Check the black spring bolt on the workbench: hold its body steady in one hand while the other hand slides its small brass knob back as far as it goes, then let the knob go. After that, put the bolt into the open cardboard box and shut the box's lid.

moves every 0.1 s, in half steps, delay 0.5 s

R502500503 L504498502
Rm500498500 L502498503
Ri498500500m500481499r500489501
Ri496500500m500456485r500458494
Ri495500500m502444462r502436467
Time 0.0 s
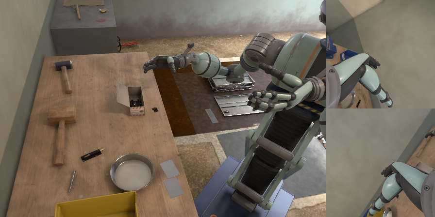C542 R505649469481486403402496520096t515488623i521606624m504606625r487607622e611692534 L566593377407486535536487592096t515512623i521394624m504394625r487393622e657649337

Ri496500500m502457456r503447447
Rm502480467r502475456
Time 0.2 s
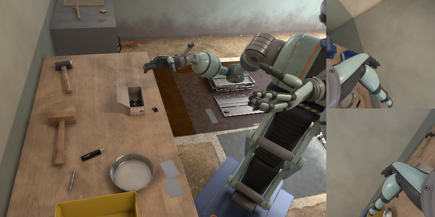C542 R505649468481486403402497520096t515488623i521606624m504606625r487607622e611692534 L566593377407486535536487592096t515512623i521394624m504394625r487393622e657649337

Rr501495477
Rm500498493r500499493
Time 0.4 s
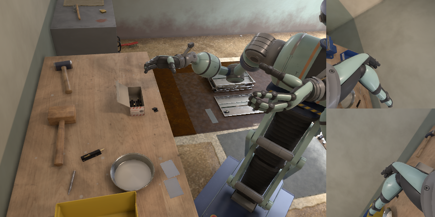C542 R505649468481486403402497520093t515488623i519606624m504586623r487592623e611692534 L566593377407486535536487592096t515512623i521394624m504394625r487393622e657649337

Rm500500495r500500495
Rr500501496 Lt507496501i500497499m500499500
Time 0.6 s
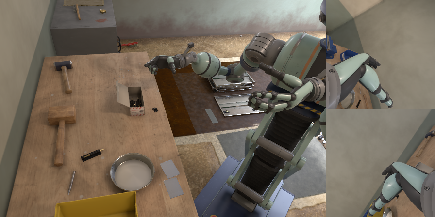C542 R505649468481486403402497520074t515488623i516605624m505549592r489544593e611692534 L566593377407486535536487592096t515512623i521394624m504394625r487393622e657649337

Lt537474501i501491496m500491499r500496499
Lt558443487i503475486m500478495r499487495
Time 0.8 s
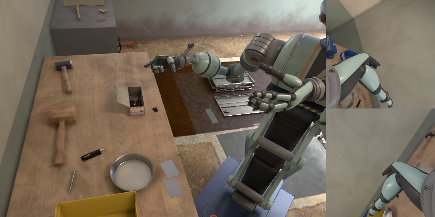C542 R505649468481486403402497520072t515488623i515605624m506544579r490540572e611692534 L566593377407486535536487592096t515512623i521394624m504394625r487393622e657649337

Lt552417467i505469479m500461482r497472485
Lt513410453i505469475m500464479r495469480
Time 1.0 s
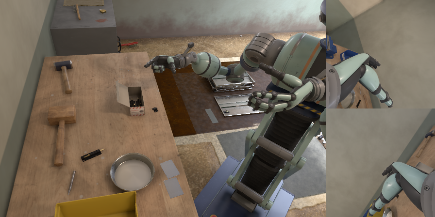C542 R505649468481486403402497520071t515488623i515605624m506543576r490539569e611692534 L566593377407486535536487592096t515512623i521394624m504394625r487393622e657649337

Lt487436462m500480487
Li501497496m501492493r498491492
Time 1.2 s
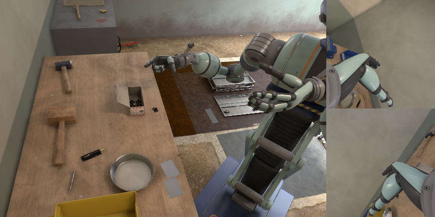C542 R505649468481486403402496520072t515488623i515605624m506544574r490540566e611692534 L566593377407486535536487592096t525507625i521392623m504392625r487392621e657649337

Lt487489495i500501502m501501501
Lt493502506i501509509m500524515r501513510
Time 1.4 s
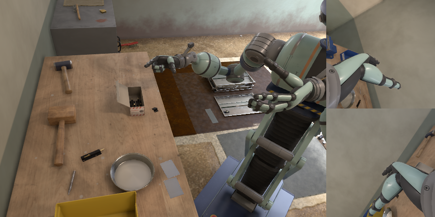C542 R505649468481486403402496520072t515488623i515605624m506544574r490540566e611692534 L566593377407486535536487592076t573463613i524373613m504372620r486380617e657649337

Lt490511513i502518515m500581514r503556520
Lt483518516i503524517m501606474r506596494
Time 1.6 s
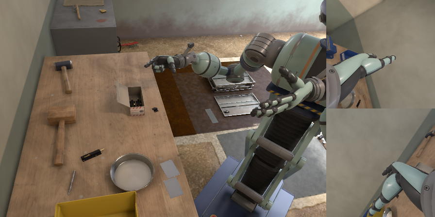C542 R505649468481486403402496520072t515488623i515605624m506544574r490540566e611692534 L566593377407486535536487592040t572409581i527357598m504351606r483360603e657649337

Lt476518512m501582446r507589454
Lt482512505i501510506r503550439
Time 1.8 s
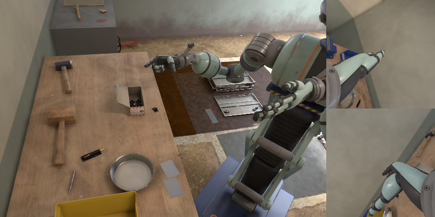C542 R505649468481486403402496520072t515488623i515605624m506544574r490540566e611692534 L566593377407486535536487592030t561400576i527359600m504350605r483358601e657649337

Lt490507502i500507504r501511459
Lt498503501i499507503m500500493
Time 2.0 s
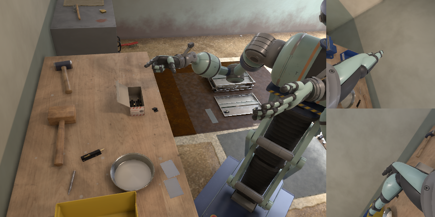C542 R505649468481486403402497520072t515488623i515605624m506544574r490540566e611692534 L566593377407486535536487592015t556403583i528365606m504379622r484375613e657649337

Ri500497501 Lt500502501m500499495r500499496
R497504499504502502500t500504501i500491502 Lt500501500
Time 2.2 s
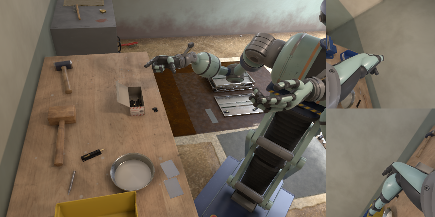C542 R505649468481486403402497520072t515488623i515605624m506544574r490540566e611692534 L566593377407486535536487592000t543415593i529381617m505457592r489452601e657649337

R489506490509506506500t500507501i500488501 Lm500499497
R478510478516510511500t500510501i500488500
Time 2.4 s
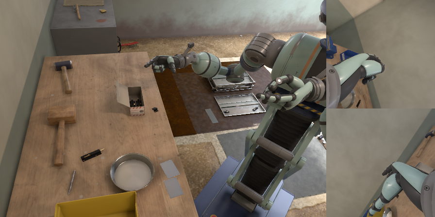C542 R505649468481486403402497520072t515488623i515605624m506544574r490540566e611692534 L566593377407486535536487592000t533420594i530385619m505461569r490463563e657649337

R470514469524512513500t500510501i500489494
R463520459530514515500t500510499i500490489
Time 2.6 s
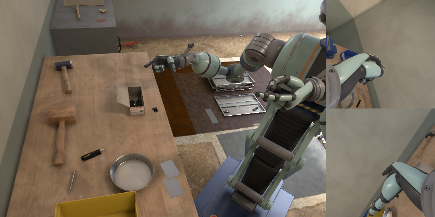C542 R505649468481486403402497520072t515488623i515605624m506544574r490540566e611692534 L566593377407486535536487592000t533421595i529390621m505461567r490463560e657649337

R458524453534518514500t500510495i500490485
R456526450538520512500t500511487i501491487
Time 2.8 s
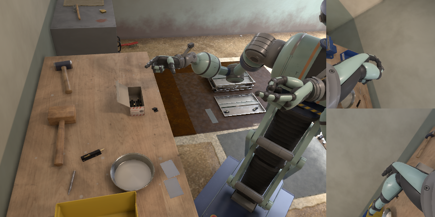C542 R504649467479489403403494522064t515491624i515597626m506544574r490540566e609692534 L566593377407486535536487592000t533422594i529390621m505460565r490462559e657649337

R455528448540520508500t500511484i501491493
R455530448542520503500t500509486i501490497
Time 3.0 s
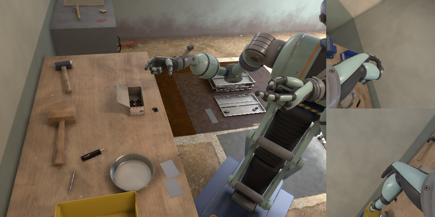C542 R500651463475496403404487525054t515498624i516589624m506544574r490540566e605693533 L566593377407486535536487592000t533422594i529390621m505460564r490462559e657649337

R454532451542520500500t501509493i501490500
R454534451542520496500t501509498i500495500
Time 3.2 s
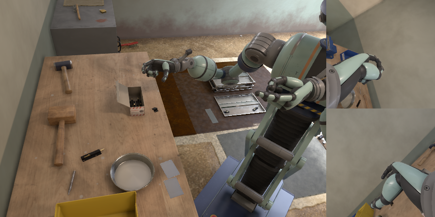C542 R495654458469506405407479529043t515504623i516582615m506544574r490540566e600696527 L565593377407486535536487592000t533422594i529390621m505460564r490462559e657649337

R453538449540520492500t502511499i501495500
R455540448539520488500t500505500i500497499
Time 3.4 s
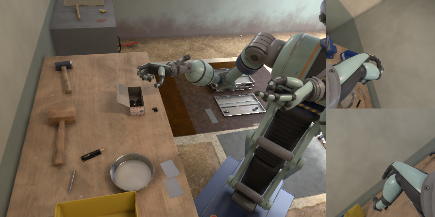C542 R490658452462519409410471531033t516512614i516576608m506544574r490540566e595700519 L566593377407486535536487592000t533422594i529390621m505460564r490462559e657649337

R455542448537520484500t500507497i502489495m500500498r500500498 L502498503
R454542451534520482500t499496500i500499500m500500501r500500499
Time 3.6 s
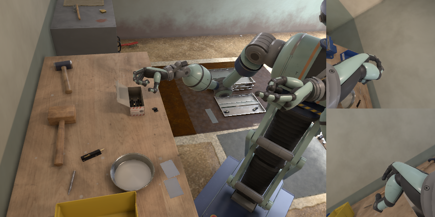C542 R485662447456532416412466533025t516517607i517570608m506544574r490540566e589703510 L566593377407486535536487592000t533422594i529390621m505460564r490462559e657649337

R454542451531518479500t501499500m500500501r501500500
R455544452528518476500t501501501r500500501
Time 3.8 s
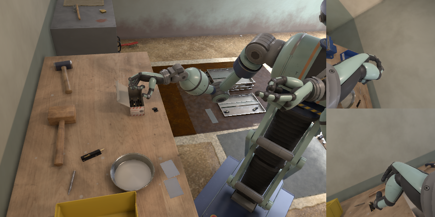C542 R479666441452545425413464534018t517523607i517568608m506543574r490540566e583704502 L566593377407486535536487592000t533422594i529390621m505460564r490462559e657649337

R456546454524518474500
R455550452522518470500t500502499i500497499
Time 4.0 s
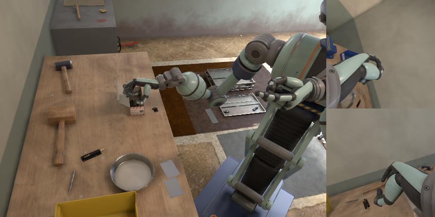C542 R474671436450558435414464535013t517526606i518564607m506543573r490540566e577703493 L566593377407486535536487592000t533422594i529390621m505460564r490462559e657649337

R456548454520516471500t501510496i502489495m500500497r500500498
R456550454517516471500t500501500i500501500m500501500r500500501e441442419
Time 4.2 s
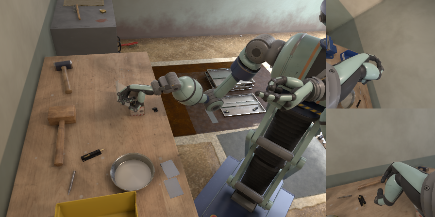C542 R469677430451568446413467537014t517525606i518563607m506543574r490540565e571702485 L566593377407486535536487592000t533422594i529390621m505460564r490462559e657649337

R458552458512516469500i500503501m500500501r500500501e443436422
R459548464510516470500i499506503m500500502r500500501
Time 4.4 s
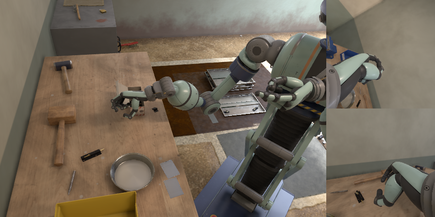C542 R464682425455578456413472540012t517527606i518565608m506543574r490540566e566699476 L566593377407486535536487592000t533422594i529390621m505460564r490462559e657649337

R467542469506514475500
R476534475505510481500
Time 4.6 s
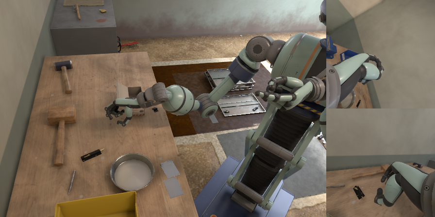C542 R459688420461585465413478543008t518529605i518562607m506543574r490540566e561695468 L566593377407486535536487592000t533422594i529390621m505460564r490462559e657649337

R484524482502508485500
R492512491501504490500
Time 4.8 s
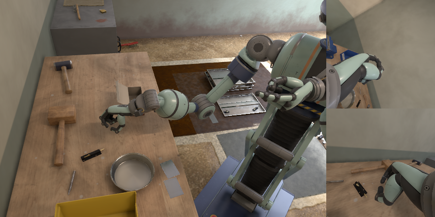C542 R455694415470591471413486548007t518531605i518563607m506544574r490540566e555689461 L566593377407486535536487592000t533422594i529390621m505460564r490462559e657648337

hold
R502500503
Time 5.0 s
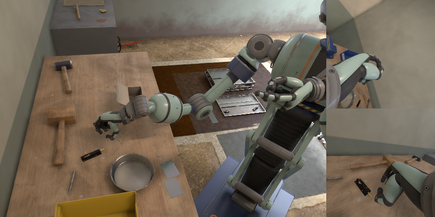C542 R451699412477594476415493552010t517529606i518565608m506543574r490540566e551683455 L565593377407486535536487592000t533422594i529390621m505460564r490462559e657649337

hold
hold
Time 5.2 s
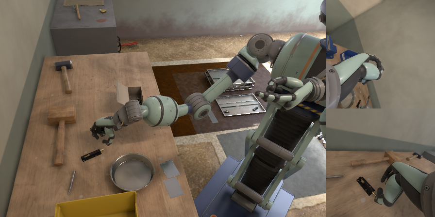C542 R449702409482596478416497554010t517529606i518565608m506543574r490540566e549678451 L566593377407486535536487592000t533422594i529390621m505460564r490462559e657649337

hold
hold
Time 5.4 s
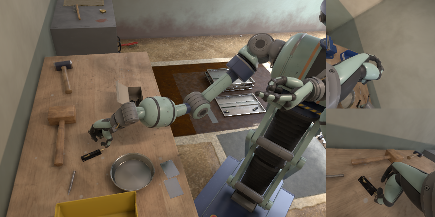C542 R449703408484596478416499555010t517529606i518565608m506543574r490540566e548677450 L566593377407486535536487592000t533422594i529390621m505460564r490462559e657649337

R506496506
hold
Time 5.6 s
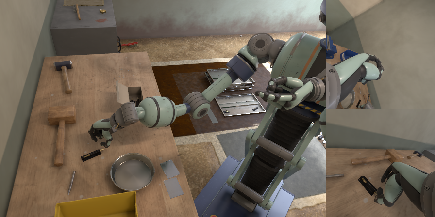C542 R448703408484596478416499555010t517529606i518565608m506543574r490540566e548677450 L566593377407486535536487592000t533422594i529390621m505460564r490462559e657649337

R505496504
hold
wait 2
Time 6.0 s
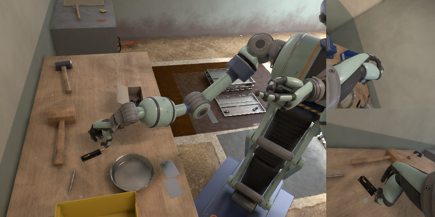C542 R449702409484596478416499555010t517529606i518565608m506543574r490540566e548677450 L566593377407486535536487592000t533422594i529390621m505460564r490462559e657649337

R502502499
R501504497
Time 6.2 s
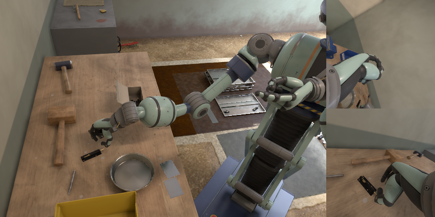C542 R449702409484596478416499555010t517529606i518565608m506543574r490540566e548677451 L566593377407486535536487592000t533422594i529390621m505460564r490462559e657649337

R500504496
R500504496
R500506496
R498504497
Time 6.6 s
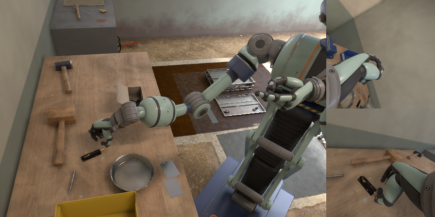C542 R449703409484596478416499555010t517529606i518565608m506543574r490540566e548677450 L566593377407486535536487592000t533422594i529390621m505460564r490462559e657649337

R499504498
R501504497
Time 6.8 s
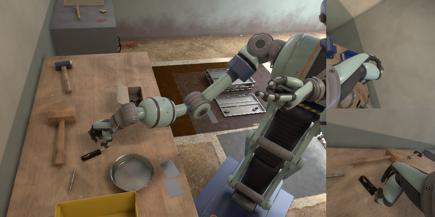C542 R448703408484596478416499555010t517529606i518565608m506543574r490540566e548677450 L566593377407486535536487592000t533422594i529390621m505460564r490462559e657649337

R501504497
R501504497
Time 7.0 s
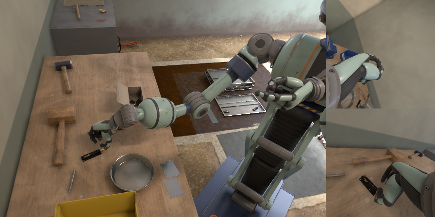C542 R448704407484596478416499555010t517529606i518565608m506543574r490540566e547676449 L566593377407486535536487592000t533422594i529390621m505460564r490462559e657649337

R501504497
R501504497
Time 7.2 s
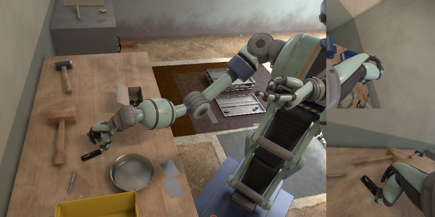C542 R447705406484596478416499555010t517529606i518565608m506543574r490540566e547676449 L566593377407486535536487592000t533422594i529390621m505460564r490462559e657649337

R501506497
R501506497
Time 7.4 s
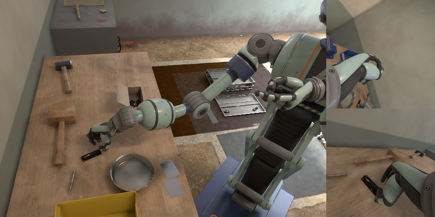C542 R447706406484596478416499555010t517529606i518565608m506543574r490540566e547675449 L566593377407486535536487592000t533422594i529390621m505460564r490462559e657649337

R502506499500502500500
R503506501
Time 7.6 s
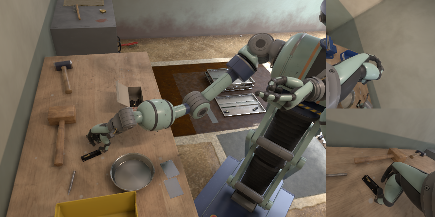C542 R447706405484596478416499555010t517529606i518565608m506543574r490540566e547675448 L566593377407486535536487592000t533422594i529390621m505460564r490462559e657649337

R504508502
R504508502
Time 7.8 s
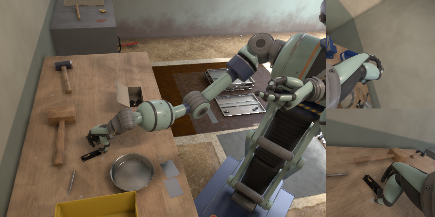C542 R446707404484596478416499554010t517529606i518565608m506543574r490540566e547674448 L566593377407486535536487592000t533422594i529390621m505460564r490462559e657649337

R502508503
R505506504
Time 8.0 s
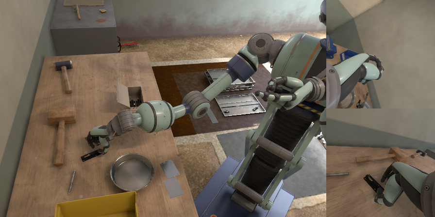C542 R446708404484596478416499555010t517529606i518565608m506543574r490540566e546674447 L566593377407486535536487592000t533422594i529390621m505460564r490462559e657649337

R505508504
R505508504
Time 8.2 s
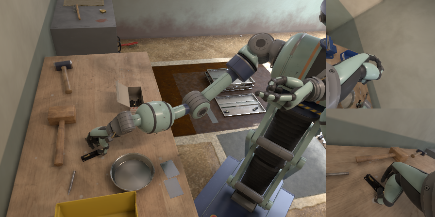C542 R446709404484596478417499555010t517529606i518565608m506543574r490540566e546673447 L566593377407486535536487592000t533422594i529390621m505460564r490462559e657649337

R505508504
R505508504
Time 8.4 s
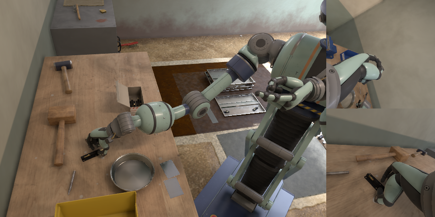C542 R446710403484596478417499555010t517529606i518565608m506543574r490540566e546673447 L566593377407486535536487592000t533422594i529390621m505460564r490462559e657649337

R505496504
Rt500500501 L501500502
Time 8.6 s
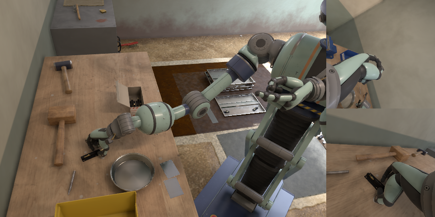C542 R446712403484596478417499555010t517529606i518565608m506543574r490540566e546674447 L566593377407486535536487592000t533422594i529390621m505460564r490462559e657649337

hold
hold
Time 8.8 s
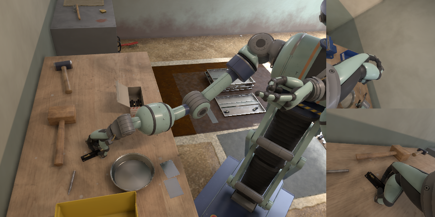C542 R446712403484596478417499555010t518529606i518565608m506543574r490540566e546674447 L566593377407486535536487592000t533422594i529390621m505460564r490462559e657649337

hold
hold
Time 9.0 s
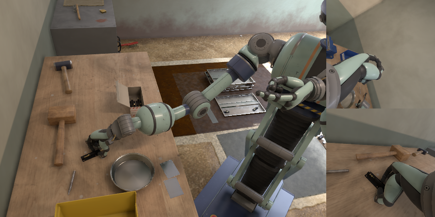C542 R446712404484596478417499555010t518529606i518565608m506543574r490540566e546674447 L566593377407486535536487592000t533422594i529390621m505460564r490462559e657649337

R504496502t500502500i500498500
R503494501t500505500i500495500
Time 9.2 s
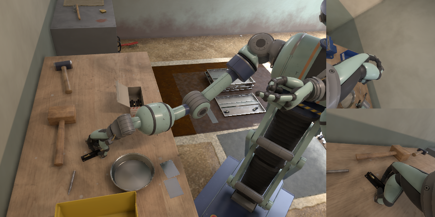C542 R445712403484596478417499555010t518529606i518565608m506543574r490540566e546673447 L566593377407486535536487592000t533422594i529390621m505460564r490462559e657649337

hold
R504496502i501495500
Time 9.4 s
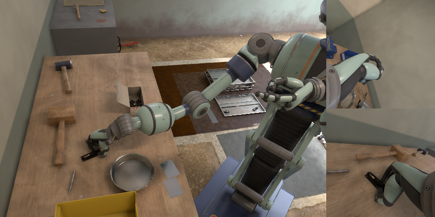C542 R446712403484596478417499555010t518529606i518565608m506543574r490540566e546673447 L566593377407486535536487592000t533422594i529390621m505460564r490462559e657649337

R505498504t500502500i501494500
R505500504
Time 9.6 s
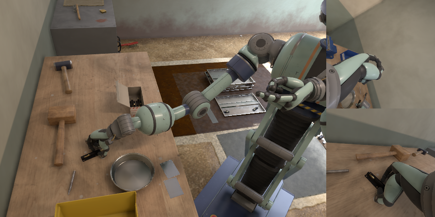C542 R446712403484596478417499555009t518530606i518564608m506543574r490540566e546673447 L566593377407486535536487592000t533422594i529390621m505460564r490462559e657649337

R505502504t500498499i500498499
R505504504t500502498i500496497m500500498r500500498
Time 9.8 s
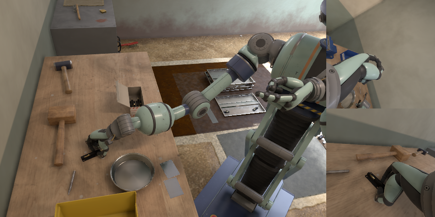C542 R445712403484596478417499555004t518533606i518561608m506543574r490540566e546673447 L566593377407486535536487592000t533422594i529390621m505460564r490462559e657649337

Rt501506496i501494495m500500497r500500497
R509500506500496500500t501508497i502493496m500500497
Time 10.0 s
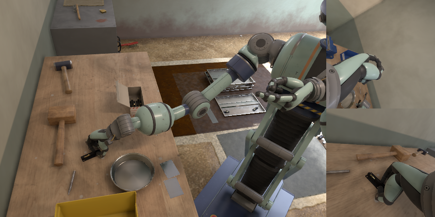C542 R445712403484596478417499555002t518534607i518559609m506543574r490540566e546673447 L566593377407486535536487592000t533422594i529390621m505460564r490462559e657649337

R520500514503484498500t501509497i502491496m500500497r500500497
R533500524508472498500m500500497r500500497
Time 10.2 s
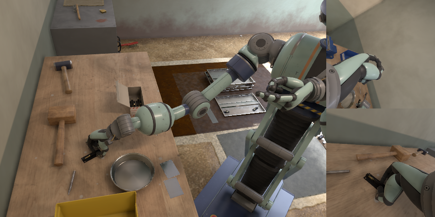C542 R445712403484596478417499555002t518534606i519557609m506543574r490540566e546673447 L566593377407486535536487592000t533422594i529390621m505460564r490462559e657649337

R548500534511458495500m500500497
R559500539513448494500t501509496m500500497r500500497 L501500506
